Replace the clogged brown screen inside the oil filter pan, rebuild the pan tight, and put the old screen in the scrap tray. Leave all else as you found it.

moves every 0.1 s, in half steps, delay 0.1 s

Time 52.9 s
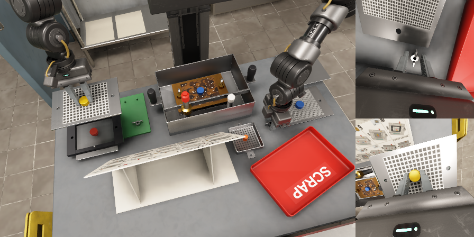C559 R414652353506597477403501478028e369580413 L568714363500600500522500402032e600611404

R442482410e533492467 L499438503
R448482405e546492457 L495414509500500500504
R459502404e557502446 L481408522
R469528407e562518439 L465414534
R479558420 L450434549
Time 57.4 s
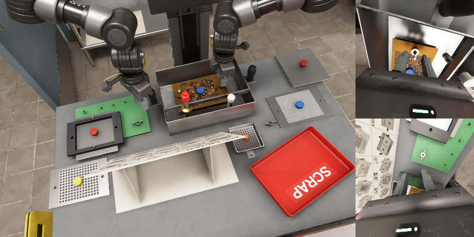C559 R455676368497600491434505575036e401585388 L525697404500600500522500402036e579601399

R579488574509540496500
R579498572506538495500
R576516571506538495500
R573536568507536497500
R560564556505530498500
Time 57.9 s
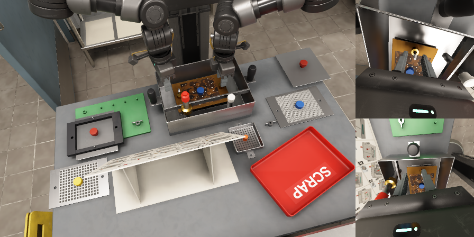C559 R476676387499600497465502593036e419581384 L525697404500600500522500402036e579601399

R544588539504522498500e563566474
R525588522503512497500e539568480
R509572509
R501542502
R498516501
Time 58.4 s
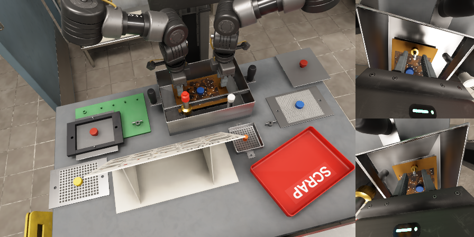C559 R484696394500600500478500597036e433596378 L525697403500600500522500402036e579601399

hold
hold
hold
hold
R499518498 L499520498
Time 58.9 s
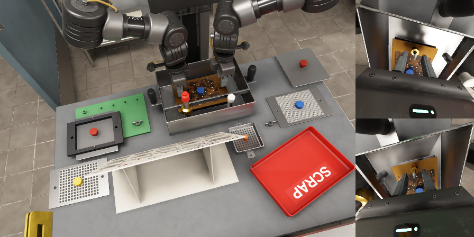C559 R484697394501600500478500597036e433598377 L525697404500600500522500402036e579601399

R501538497 L499538498
R501544497 L500542500
R501534497 L502534499
R500518500 L500520500
R499504503
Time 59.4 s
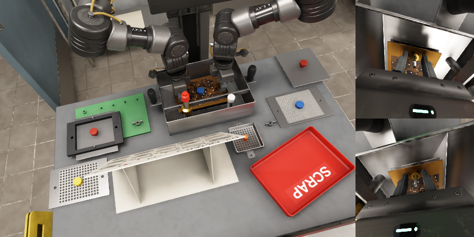C559 R484706394501600500478500597036e434605377 L525706403500600500522500402036e579607399

R499500503
R501500502500500500464 L500500500500500500464
R500500500
hold
hold
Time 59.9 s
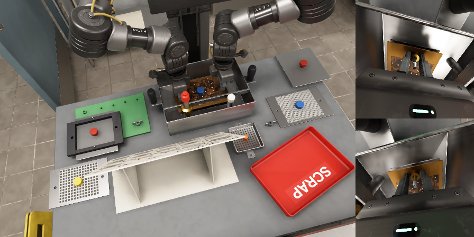C559 R484706394501600500478500597024e434606376 L525706403500600500522500402022e579608399

hold
hold
R500496500 L500496500
R500482500 L500482500
R500466500 L500464500e503466503
R500452500 L501450502e502454505
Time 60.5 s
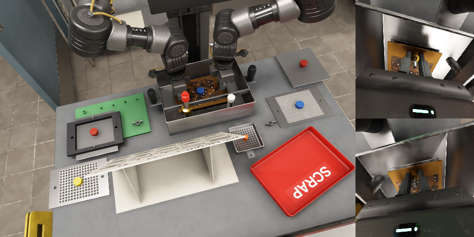C559 R484704394501600500477500597021e434605377 L525704403500600500522500402021e579607399

R500446500 L503444501e508452507
R498440501 L507440497500500500500e516448510
R492434501 L516438491
R468438506 L543446474
R442448509e437452520 L567458459
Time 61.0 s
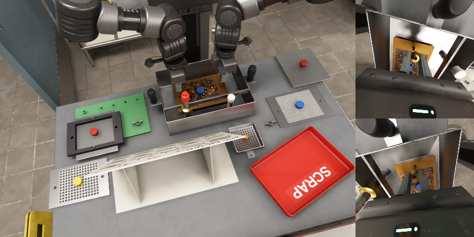C559 R483689394501600500478500597021e431592379 L527689402500600500522500403021e582594401

R417476507 L583474449
R404502502 L587488445
R400518493 L587500445
R401524481 L587510445
R407532470e407528531 L581532450
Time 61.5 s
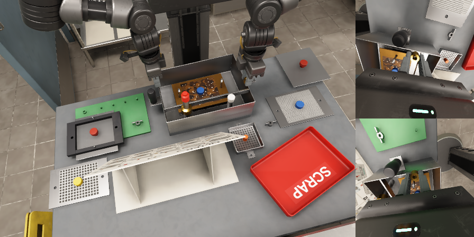C559 R462685394501600500478500597021e407589384 L548683389499600501522501402021e601590408

R416542461 L574556455
R434558460 L553578467e520546500
R446574463 L534594478
R465580472 L517594488
R482576484 L505584496
